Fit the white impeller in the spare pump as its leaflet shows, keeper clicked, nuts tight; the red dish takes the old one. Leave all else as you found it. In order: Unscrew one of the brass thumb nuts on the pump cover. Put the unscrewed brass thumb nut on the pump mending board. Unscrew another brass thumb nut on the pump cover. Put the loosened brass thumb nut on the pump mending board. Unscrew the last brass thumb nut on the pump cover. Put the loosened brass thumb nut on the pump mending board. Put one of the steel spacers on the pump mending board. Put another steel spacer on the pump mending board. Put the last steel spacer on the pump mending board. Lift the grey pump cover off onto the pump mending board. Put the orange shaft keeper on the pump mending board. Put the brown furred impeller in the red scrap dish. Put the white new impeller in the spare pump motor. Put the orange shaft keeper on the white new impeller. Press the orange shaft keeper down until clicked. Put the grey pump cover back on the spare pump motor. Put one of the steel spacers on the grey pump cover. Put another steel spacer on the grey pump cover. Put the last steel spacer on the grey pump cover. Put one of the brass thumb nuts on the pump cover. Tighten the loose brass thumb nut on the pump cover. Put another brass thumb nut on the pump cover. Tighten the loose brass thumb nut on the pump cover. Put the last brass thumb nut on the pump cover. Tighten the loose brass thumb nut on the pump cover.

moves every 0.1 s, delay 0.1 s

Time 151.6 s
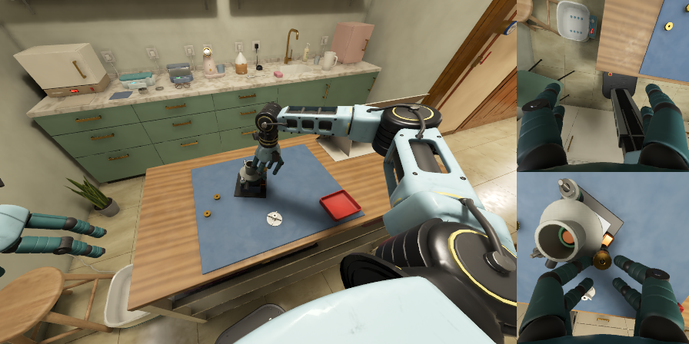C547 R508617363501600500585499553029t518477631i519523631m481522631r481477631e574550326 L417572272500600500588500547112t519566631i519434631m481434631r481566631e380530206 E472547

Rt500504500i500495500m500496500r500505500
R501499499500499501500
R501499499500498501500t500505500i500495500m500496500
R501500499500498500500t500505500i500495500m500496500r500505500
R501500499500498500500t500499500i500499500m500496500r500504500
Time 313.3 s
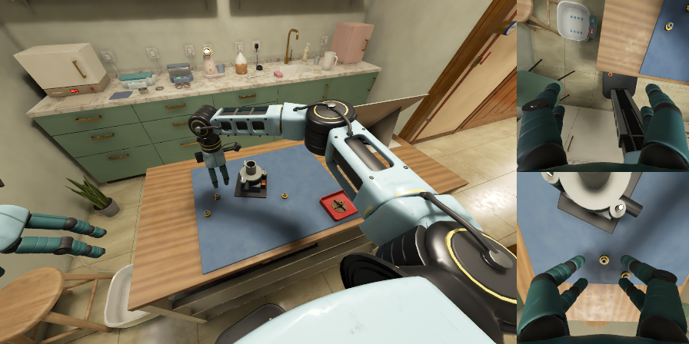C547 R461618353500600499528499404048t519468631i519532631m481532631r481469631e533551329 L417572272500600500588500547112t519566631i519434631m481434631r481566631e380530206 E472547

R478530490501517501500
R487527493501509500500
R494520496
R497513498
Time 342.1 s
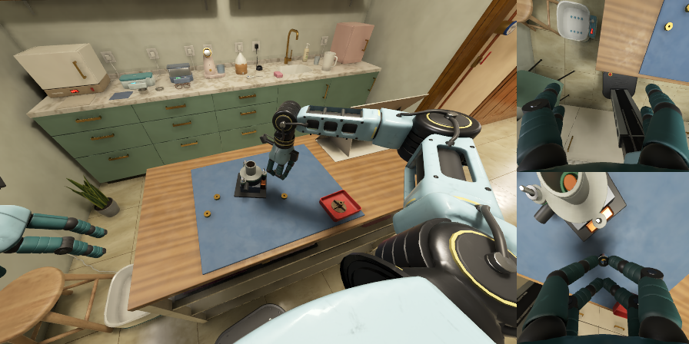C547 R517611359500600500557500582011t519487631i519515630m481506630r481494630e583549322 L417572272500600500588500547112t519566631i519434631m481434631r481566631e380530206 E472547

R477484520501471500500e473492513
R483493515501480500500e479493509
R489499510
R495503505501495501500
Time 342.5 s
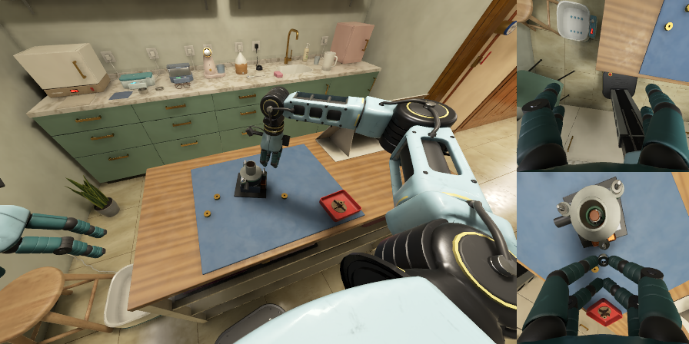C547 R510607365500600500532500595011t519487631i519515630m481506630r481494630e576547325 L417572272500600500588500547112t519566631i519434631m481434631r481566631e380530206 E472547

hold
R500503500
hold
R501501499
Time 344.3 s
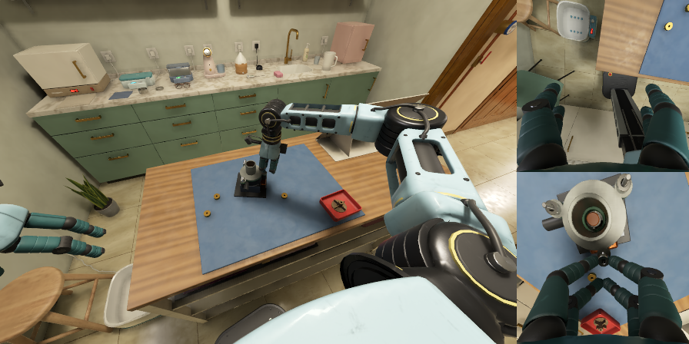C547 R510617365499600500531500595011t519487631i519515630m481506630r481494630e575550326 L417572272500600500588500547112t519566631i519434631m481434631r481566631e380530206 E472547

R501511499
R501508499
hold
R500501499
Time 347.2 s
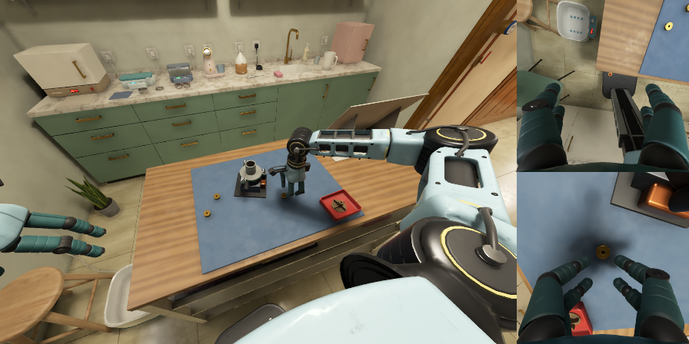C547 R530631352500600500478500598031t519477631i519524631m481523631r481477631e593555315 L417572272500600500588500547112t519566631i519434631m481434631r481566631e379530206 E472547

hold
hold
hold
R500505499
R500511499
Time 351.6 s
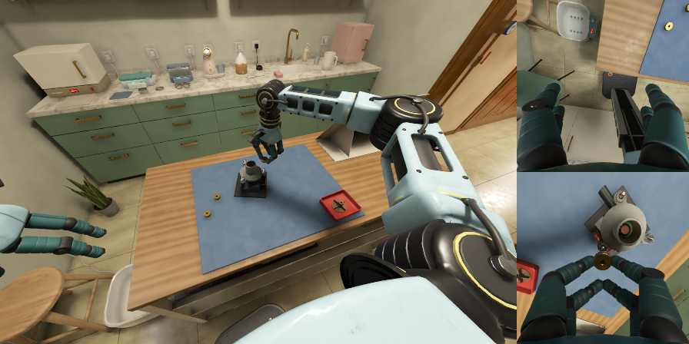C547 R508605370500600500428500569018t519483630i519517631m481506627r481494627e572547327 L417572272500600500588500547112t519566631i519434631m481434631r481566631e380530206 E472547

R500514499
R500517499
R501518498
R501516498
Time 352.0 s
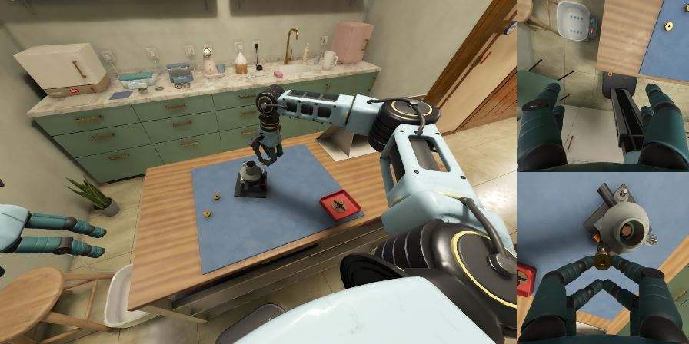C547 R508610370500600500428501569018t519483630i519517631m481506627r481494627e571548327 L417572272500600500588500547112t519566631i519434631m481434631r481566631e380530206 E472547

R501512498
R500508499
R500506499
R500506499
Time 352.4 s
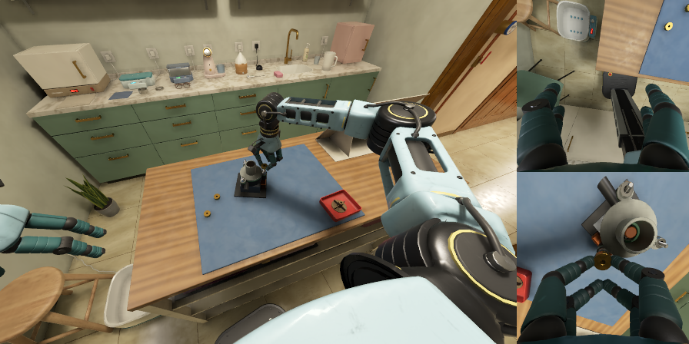C547 R508614370500600500428500569018t519483630i519517631m481506627r481494627e571550327 L417572272500600500588500547112t519566631i519434631m481434631r481566631e380530206 E472547

R501506499
R501505499
R501503499
R500501499
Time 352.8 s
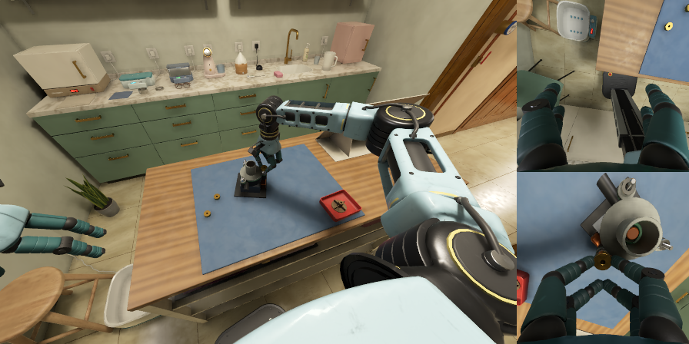C547 R508616370500600500428500569018t519483630i519517631m481506627r481494627e571550327 L417572272500600500588500547112t519566631i519434631m481434631r481566631e380530206 E472547

hold
hold
R503500496500520500500
R504500494500540501500
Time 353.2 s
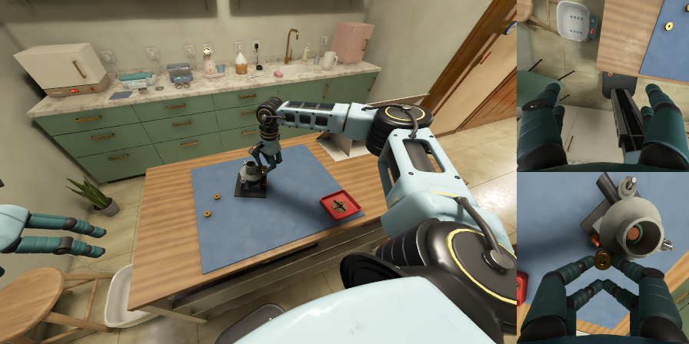C547 R508616370500600500428500570018t519483630i519517631m481506627r481494627e571551327 L417572272500600500588500547112t519566631i519434631m481434631r481566631e380530206 E472547

R505500491500556501500
R504500490500561500500e505498498
R503500489500563500500e503497499
R501500489500563500500e503498499
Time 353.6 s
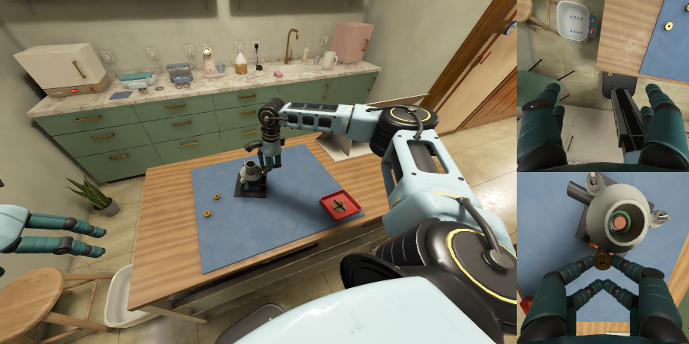C547 R510617368500600500481500598018t519483630i519517631m481506627r481494627e574550326 L417572272500600500588500547112t519566631i519434631m481434631r481566631e379530206 E472547

R499500490500563500500e500498500
R497500490499563500500
R496500491499563500500
R495500492500560500500
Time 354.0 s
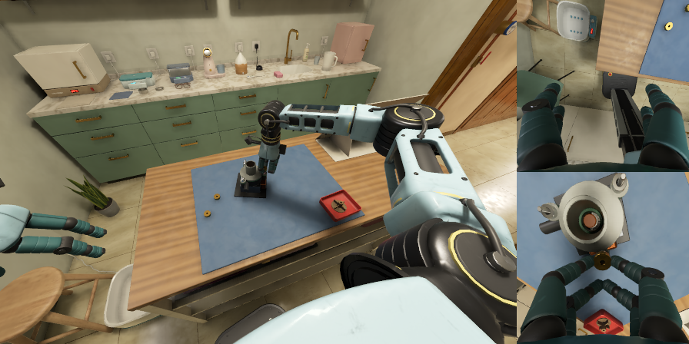C547 R509617365500600500551500586018t519483630i519516631m481506627r481494627e574550326 L417572272500600500588500547112t519566631i519434631m481434631r481566631e380530206 E472547

R496500495500543500500
R498500497
hold
R501500499500502500500
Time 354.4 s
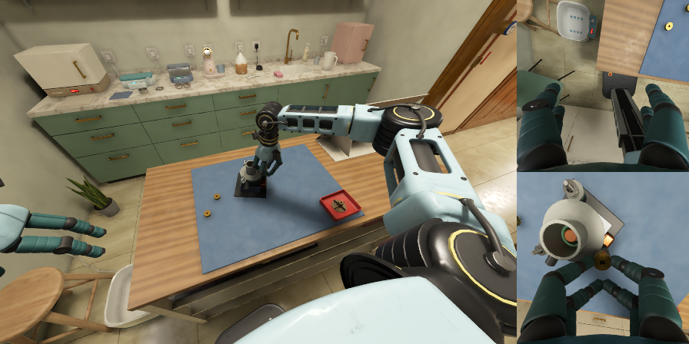C547 R508617363500600500584500554018t519483630i519516631m481506627r481494627e574550326 L417572272500600500588500547112t519566631i519434631m481434631r481566631e380530206 E472547

hold
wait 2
Rt500506498i500490496m500497498r500504498
R501499499500496500500t500499500i500499500m500499500r500499500
R503499501500479500500t500498500i500502500m500502500r500498500
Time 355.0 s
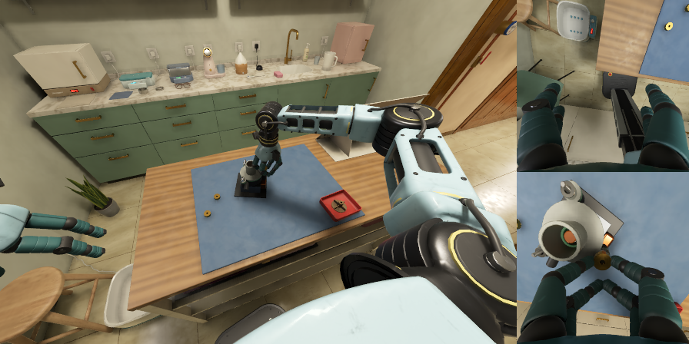C547 R508617363500600500585500553018t519482631i519517631m481506627r481494627e574550326 L417572272500600500588500547112t519566631i519434631m481434631r481566631e380530206 E472547

R505499503500460500500t500496500i500504500m500504500r500496500
R506500506500445500500i500504500m500504500r500496500
R506500507500439500500e499498500
R504499508500438500500t500499500m500506501r500494501
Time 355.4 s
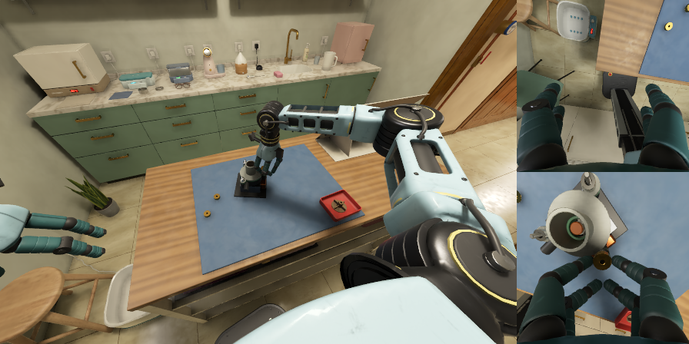C547 R509617364500600500553500585026t519478631i519520631m481510627r481490627e575550326 L417572272500600500588500547112t519566631i519434631m481434631r481566631e380530206 E472547

R502499509500437500500i500501500m500508503r500492503
R500498509500437500500i500501500m500509503r500491503
R499499509500437500500m500508503r500493503
R497499508501437500500r500495502
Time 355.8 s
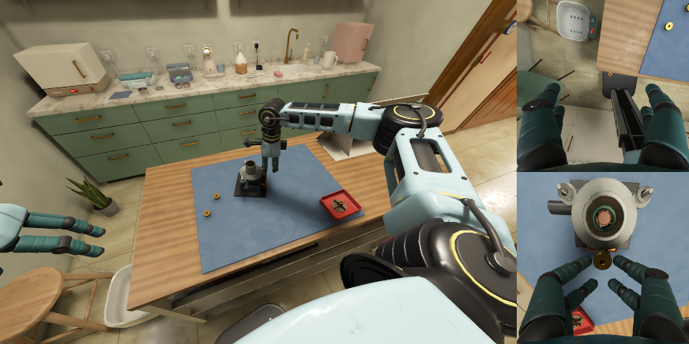C547 R510616367500600500483500599028t519478631i519522631m481517629r481482630e573550326 L417571272500600500588500547112t519566631i519434631m481434631r481566631e380530206 E472547

R496500507501441500500m500504501r500497501
R497500505501457500500
Rr500498500
hold
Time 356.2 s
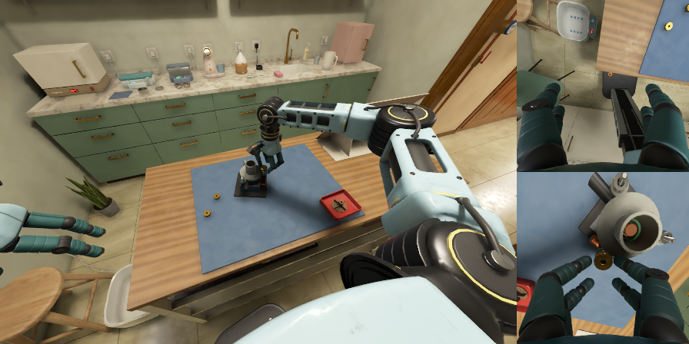C547 R509616370500600500429500571028t519478631i519522631m481522631r481479631e572550327 L417571272500600500588500547112t519566631i519434631m481434631r481566631e380530206 E472547

R500499499500498500500
hold
hold
hold
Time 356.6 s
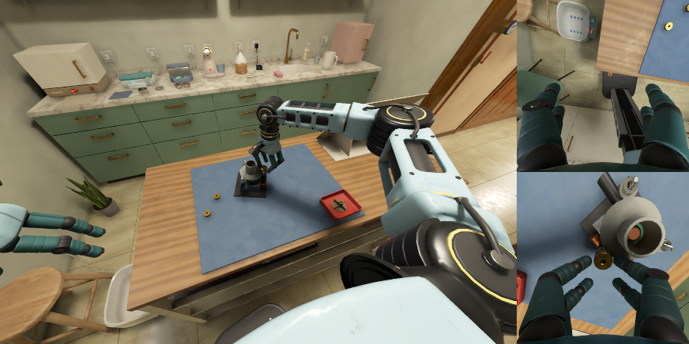C547 R508616370500600500427500568028t519478631i519522631m481522631r481477631e571550327 L417571272500600500588500547112t519566631i519434631m481434631r481566631e380530206 E472547

R501499499500501500500t500504500i500495500m500496500r500504500
R501499499500502500500
Ri500495500m500496500r500504500
R501500499500502500500t500504500i500499500m500496500r500504500
R501500498500502500500t500499500m500496500r500504500
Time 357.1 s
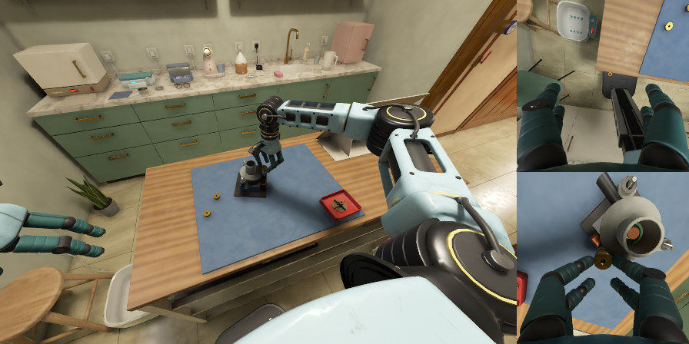C547 R509616370500600500428500569022t519481631i519519632m481518631r481481631e571550327 L417571272500600500588500547112t519566631i519434631m481434631r481566631e380530206 E472547

R501500498500506500500t499500500i500498499m500500501r500501500
R502500496500522500500t500504499i500490497m500494498r500506498e500497500
R504501494500540500500t500510497i500483494m500487495r500513495e503497499
R505500491500554500500t500512496i500481493m500484493r500515494e507497497
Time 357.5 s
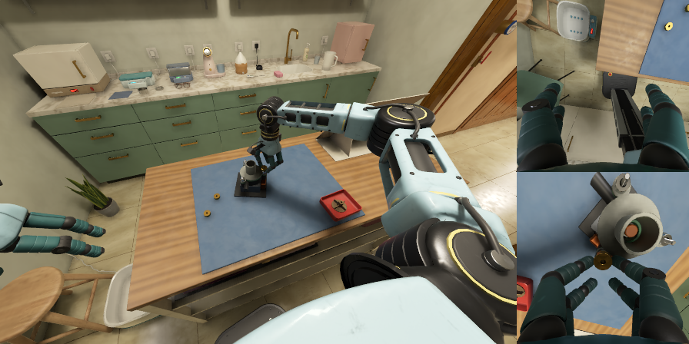C547 R509616369500600500444500583019t518482631i519517631m481512630r481487629e572550327 L417572272500600500588500547112t519566631i519434631m481434631r481566631e380530206 E472547

R504500489500560500500t500512495i500481492m500487494r500513494e506500498
R502500489500561500500e505500498
R501500489500562500500m500494497e502498499
R499500489500562500500i500481492r500506497
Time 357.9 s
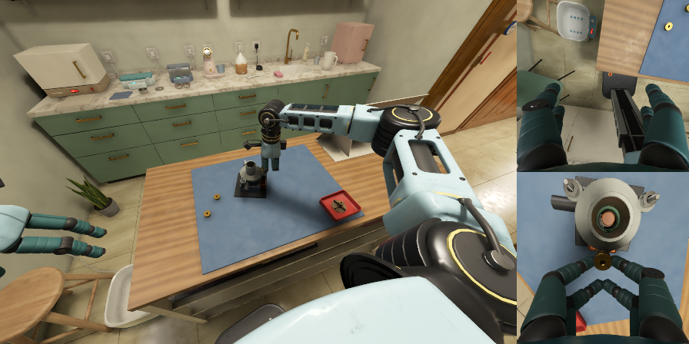C547 R510617366500600500510500599018t518483630i519517631m481506627r481494627e574550326 L417572272500600500588500547112t519566631i519434631m481434631r481566631e379530206 E472547

R497500489500562500500
R495500491500562500500
R494500492500559500500
R496500494500542501500
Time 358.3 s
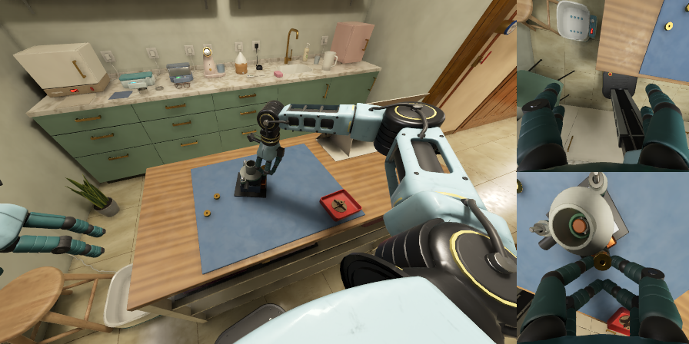C547 R508616363501600500573499569018t518483630i519517631m481506627r481494627e574549326 L417571272500600500588500547112t519566631i519434631m481434631r481566631e380530206 E472547

R498500496500523501500
hold
hold
hold
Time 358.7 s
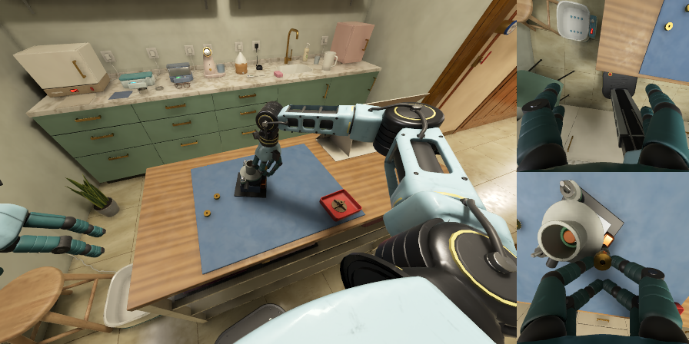C547 R508616363500600500585500553018t518483630i519517631m481506627r481494627e574549326 L417571272500600500588500547112t519566631i519434631m481434631r481566631e380530206 E472547

hold
R500499499500499500500t500506499i500490497m500497499r500503499
R501498500500495500500t500499500i500499500m500501500r500501500
R503498501500479500500t500498500i500502500m500502500r500498500
R505498503500460500500t500496500i500504500m500504500r500496500
R506499506500445500500
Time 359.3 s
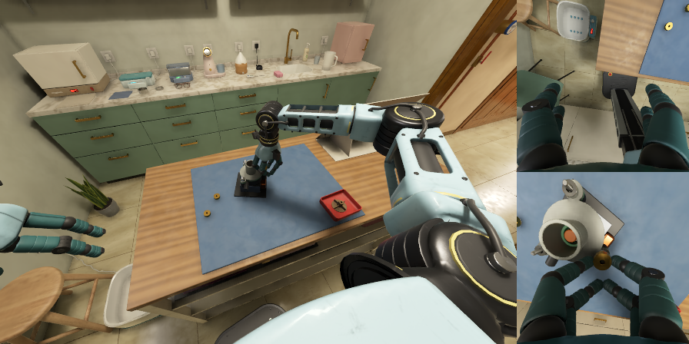C547 R508616363500600500578500563022t518481630i519519631m481508627r481493627e575550326 L417571272500600500588500547112t519566631i519434631m481434631r481566631e380530206 E472547

R505499508500439500500e497497501
R504500509500438500500t500501499e497497501
R502500509501437500500t500501500i500501500m500507502r500493502
R501499509501437500500t500500501m500510503r500491503
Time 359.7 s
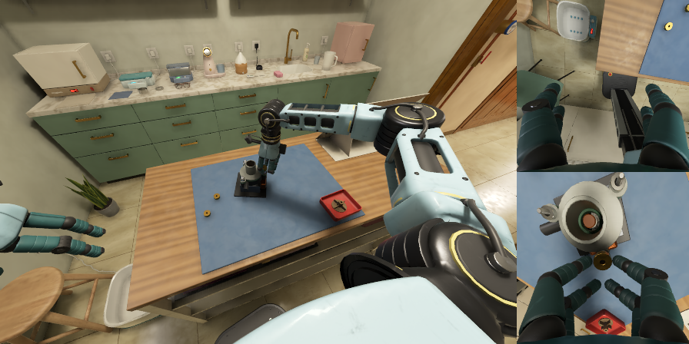C547 R510616366500600500520500598026t518479630i519521631m481510627r481490627e574549326 L417572272500600500588500547112t519566631i519434631m481434631r481566631e380530206 E472547

R499499508501437500500t500499501i500501500m500510503r500490503
R497499508500437499500i500501500m500507502r500493502
R496500507500440499500t500499500m500504501r500495501
R497500505500457500500m500503501r500497501
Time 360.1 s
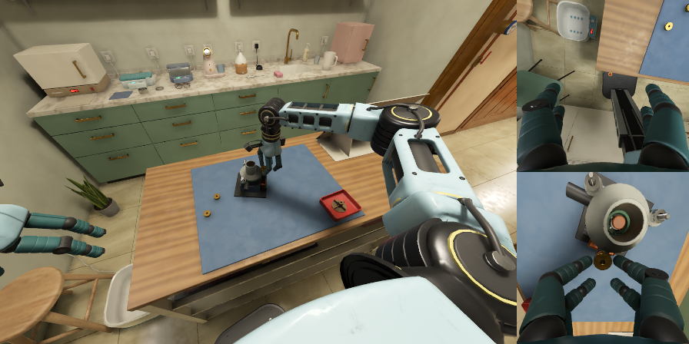C547 R509616369500600500449500586028t518478631i519522631m481520630r481480630e572550327 L417572272500600500588500547112t519566631i519434631m481434631r481566631e380530206 E472547

hold
hold
hold
hold
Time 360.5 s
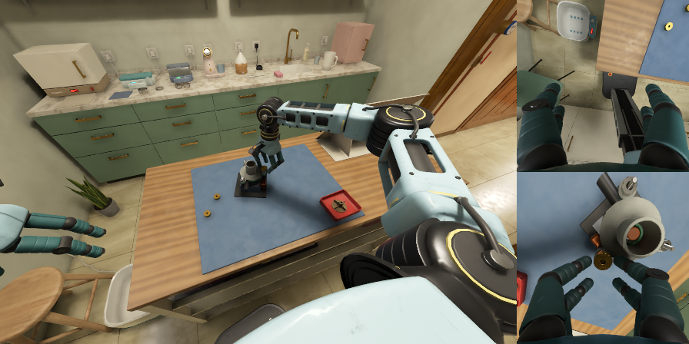C547 R508616370500600500427500568029t518478631i519522631m481522631r481478631e572551327 L417572272500600500588500547112t519566631i519434631m481434631r481566631e380530206 E472547

R500499499
Rt500505500i500495500m500495500r500505500
hold
R501499499500501500500t500505500i500495500r500505500
R501499499501502500500t501500500i500499500m500495500r500505500
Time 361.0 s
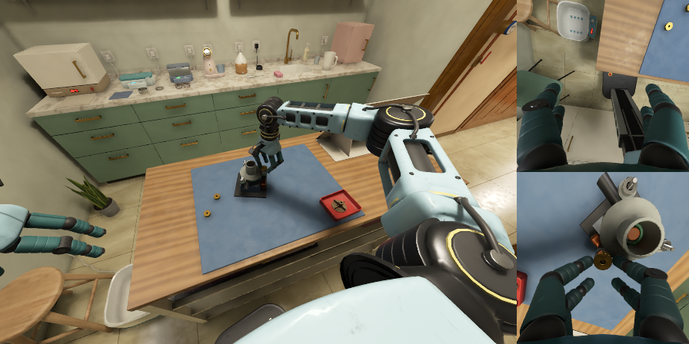C547 R508616370500600500427500569023t518481631i519519631m481519631r481481631e571551327 L417572272500600500588500547112t519566631i519434631m481434631r481566631e380530206 E472547

R501500499501503500500t501504499i500494498m500496499r500504499
Rt500508497i500487495m500489496r500510496
R502500497500513500500t500513495i500480492m500484493r500516493
R503500494500531500500t500513495i500480492m500485493r500515493
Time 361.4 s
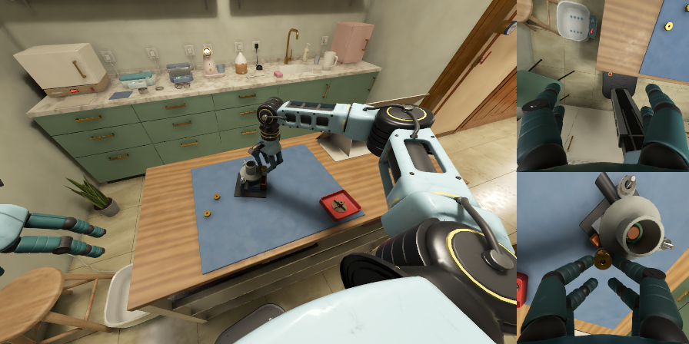C547 R509616370500600500429499571020t519482631i519518631m481512629r481488629e572551327 L417572272500600500588500547112t519566631i519434631m481434631r481566631e380530206 E472547

R504500492500548500500t500514495i500480492r500511495e503498499
R504500490500557500500i500480492e505497498
R503500489499561500500m500493497e505498498
R501500489499562500500e504498498
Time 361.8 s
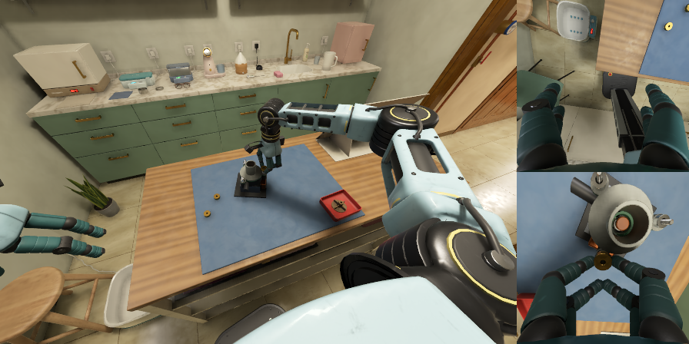C547 R510617368500600501474499597018t518483630i519517631m481506627r481494627e574550326 L417572272500600500588500547112t519566631i519434631m481434631r481566631e379530206 E472547

R499500489499562500500
R497500490500562500500
R496500490500562500500
R495500491500562500500
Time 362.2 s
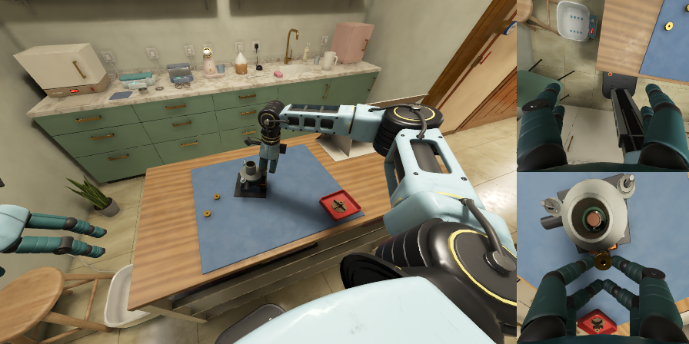C547 R509617365500600500544500590018t518483630i519517631m481506627r481494627e574550326 L417572272500600500588500547112t519566631i519434631m481434631r481566631e380530206 E472547

R495500493500552500500
R497500496500533500500
hold
hold
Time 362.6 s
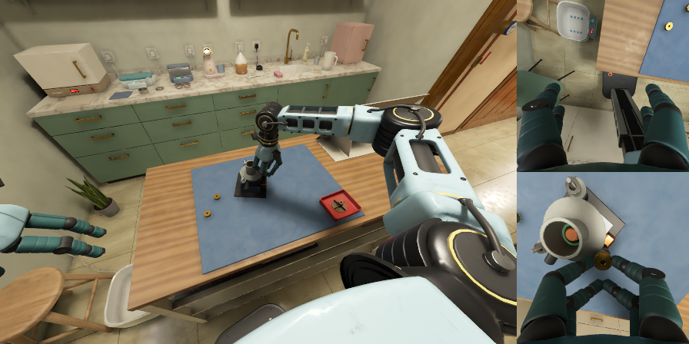C547 R508617363501600500584499554018t518483630i519517631m481506627r481494627e574550326 L417572272500600500588500547112t519566631i519434631m481434631r481566631e380530206 E472547

Rt500511496i501483493m500495498r500505498
Rt500512496i501481492m500493497r500506497
Rt500510497i500484495m500494498r500506498
R501499499500499500500t500503499i500495498m500498499r500502499
R501499500500495500500t500499500i500501500m500501500r500499500
R503499501500479500500t500497500i500503500m500503500r500497500
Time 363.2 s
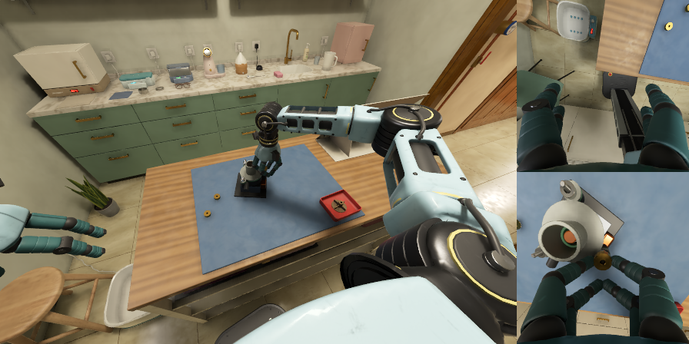C547 R508617363501600500585499553020t518482631i519518631m481506627r481493627e574550326 L417572272500600500588500547112t519566631i519434631m481434631r481566631e380530206 E472547

R505499504500460500500t500496500i500505500m500505500r500496500e500499500
R506499506500445500500m500504500e500499500
R506499508500439500500i500502500m500504501r500496501e499497500
R504499508500438500500m500508502r500492502
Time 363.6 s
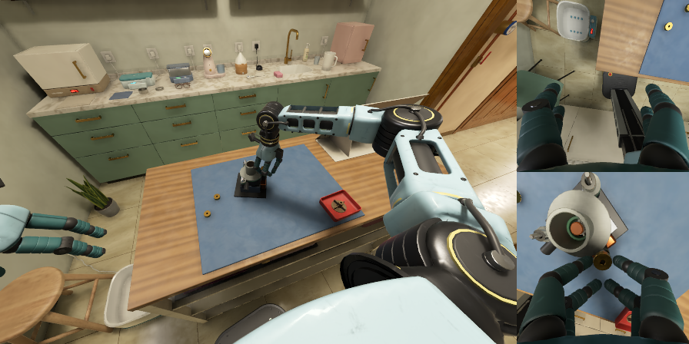C547 R509617364500600500553500585028t518478631i519522631m481511627r481490627e574550326 L417572272500600500588500547112t519566631i519434631m481434631r481566631e380530206 E472547

R502499509500437500500m500509503r500491503
R500499509500437500500m500509502r500491502
R499499509500437500500m500506502r500494502
R497500508500437500500m500504501r500496501
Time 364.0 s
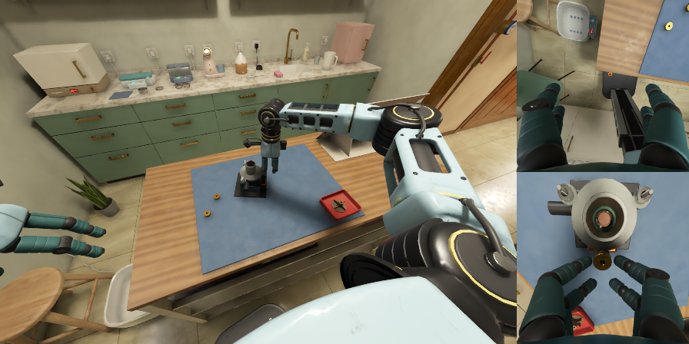C547 R510616367500600500483500599029t518478631i519523631m481519630r481481630e573550326 L417572272500600500588500547112t519566631i519434631m481434631r481566631e380530206 E472547

R496500507501440500500r500497501
R497499504501457500500
R498499502
hold
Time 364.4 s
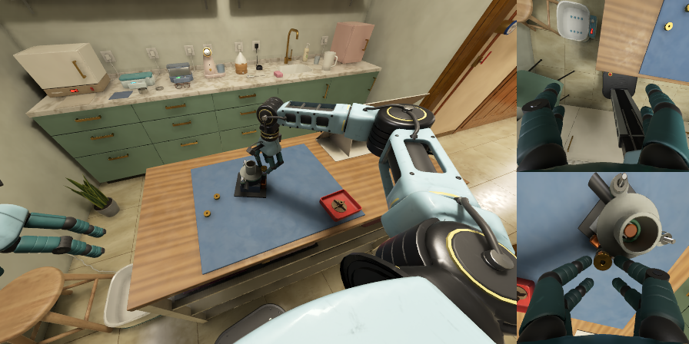C547 R508616370500600500429500571029t518478631i519523631m481522631r481478631e572551327 L417572272500600500588500547112t519566631i519434631m481434631r481566631e380530206 E472547

hold
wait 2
Rt500504500i500495500m500496500r500505500
R501499499500501500500
R501499499500502500500t500504500i500495500m500496500
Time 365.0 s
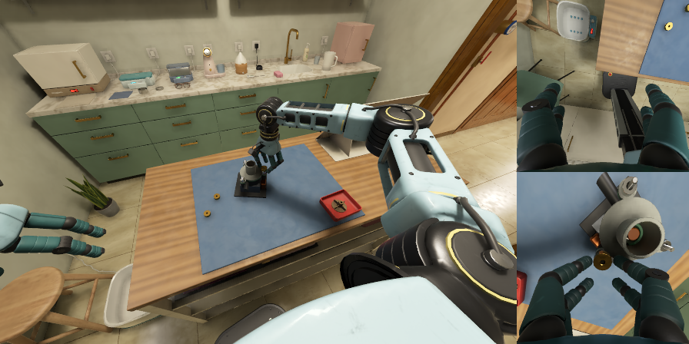C547 R508616370500600500427500569024t518480631i519520631m481520631r481480631e571551327 L417572272500600500588500547112t519566631i519434631m481434631r481566631e380530206 E472547

Rt501500500i500498500m500496500r500505500
R501499499500502500500i500500499m500496500
R501500498500505500500t500505498i500492497m500494498r500506498
R503500496500522500500t500510497i500485495m500488496r500512495e502497499
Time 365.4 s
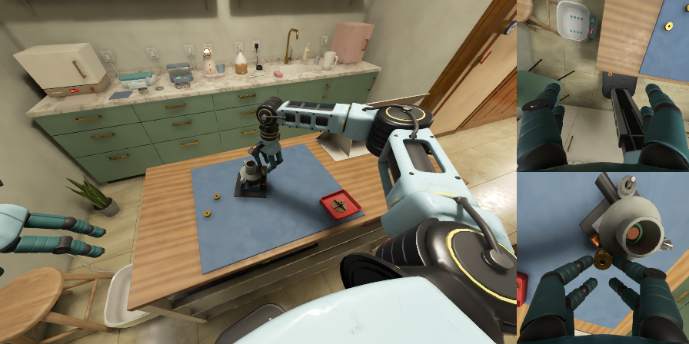C547 R508616370500600500429500571023t519480631i519519631m481515631r481485631e571551327 L417572272500600500588500547112t519566631i519434631m481434631r481566631e380530206 E472547

R504501493500540500500t500514495i500480492m500484492r500517492e503497499
R504500491500554501500m500487494r500513494e507497497
R503500489500560501500t500513495i500480492m500491496r500509496e506500498
R502500489500562500500e505500498
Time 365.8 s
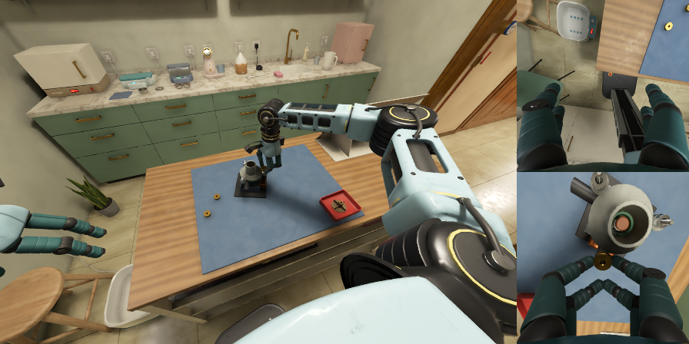C547 R509617368500600501474499597019t519483630i519517630m481506627r481494627e573550326 L417572272500600500588500547112t519566631i519434631m481434631r481566631e379530206 E472547

R500500489499562500500e502498499
R498500489499562500500
R497500490500562500500
R495500490500562500500
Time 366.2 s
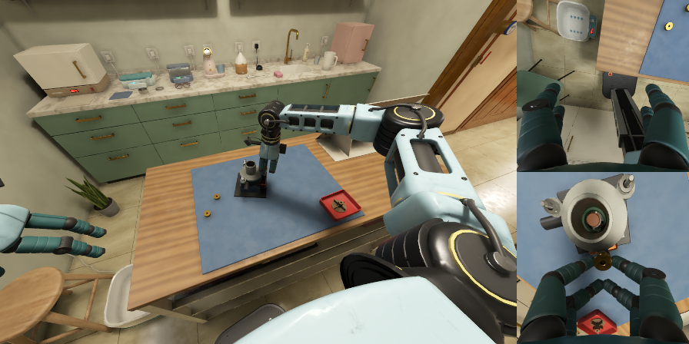C547 R509617365500600500544500590019t518483630i519517630m481506627r481494627e574550326 L417572272500600500588500547112t519566631i519434631m481434631r481566631e380530206 E472547

R494500492500559500500
R496500494500542500500
R498500497500523500500
hold
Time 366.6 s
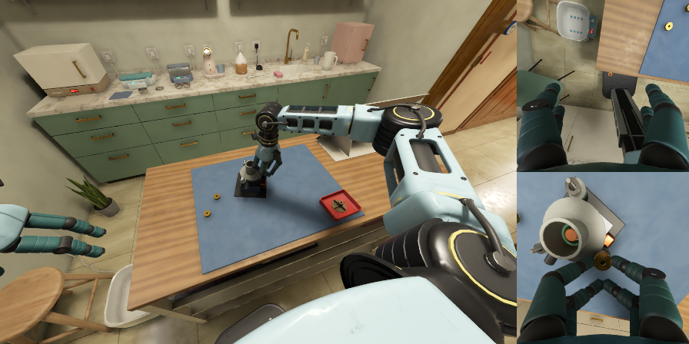C547 R508617363500600500584499554018t518483630i519517630m481506627r481494627e574550326 L417572272500600500588500547112t519566631i519434631m481434631r481566631e380530206 E472547

Rt500509498i500486495m500498499r500502499
Rt500505499i500491497m500503501r500497501
hold
R500499499t500503499i500495499m500501500r500499500
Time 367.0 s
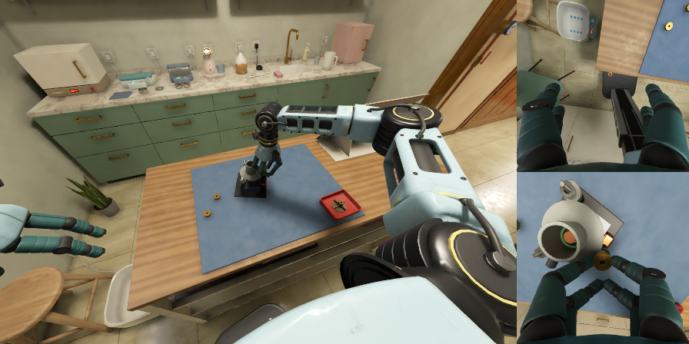C547 R508617363500600500585499553020t518482631i519518630m481509628r481492628e574550326 L417572272500600500588500547112t519566631i519434631m481434631r481566631e380530206 E472547

R500499499500499500500t500501500i500499500m500498500r500502500
R502498500500488500500t500498500i500502500m500500499r500500499
R504499502500469500500t500496500i500504500m500503500r500497500
R506499505500451500500
R506499507500441500500e500500500
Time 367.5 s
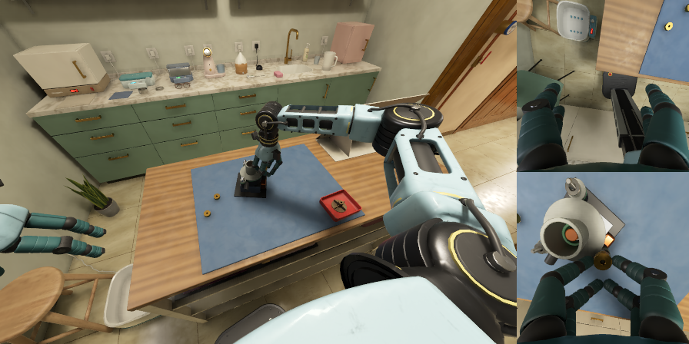C547 R508617363500600500573500568026t518479631i519521631m481509628r481492627e574550326 L417572272500600500588500547112t519566631i519434631m481434631r481566631e380530206 E472547

R505499508500438500500t500501500i500500499m500507502r500493502e497497501
R503499508500437500500t501500500i500501500m500509502r500491502
R502500509500437500500m500509502r500490502
R500499509500437500500t500499500m500507502r500492502
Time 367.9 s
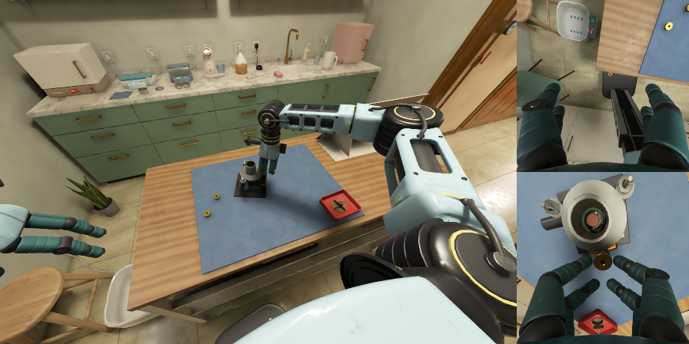C547 R510616366500600500510500599027t519479631i519522631m481516629r481485629e574549326 L417572272500600500588500547112t519566631i519434631m481434631r481566631e380530206 E472547

R498499509500437500500
R496499508501437500500m500503501
R496500506501448500500
R497500503501468500500
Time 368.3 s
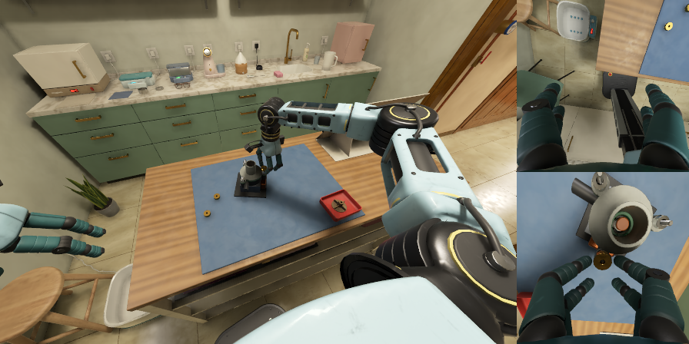C547 R509616369500600500442500581029t518478631i519522631m481521631r481479631e572550327 L417572272500600500588500547112t519566631i519434631m481434631r481566631e380530206 E472547

R499499501500486500500r500499500
hold
hold
hold
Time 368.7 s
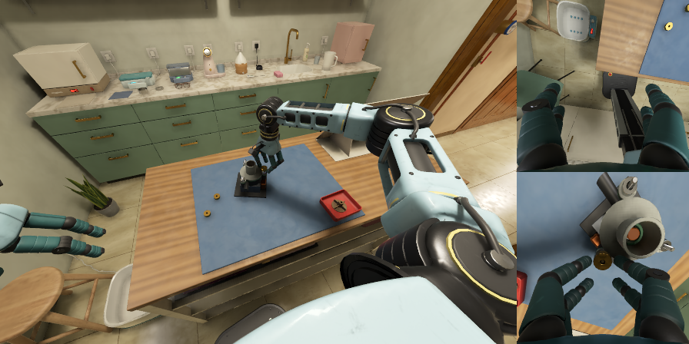C547 R508616370500600500427500568029t518478631i519522631m481522631r481478631e571550327 L417572272500600500588500547112t519566631i519434631m481434631r481566631e380530206 E472547

Rt500504500i500496500m500496500r500504500
R501499499500501500500
R501499498500502500500t500504500i500495500m500496500
Rt500504500i500495500m500496500r500504500
R500500498501502500500t500499500i500501500m500496500r500504500
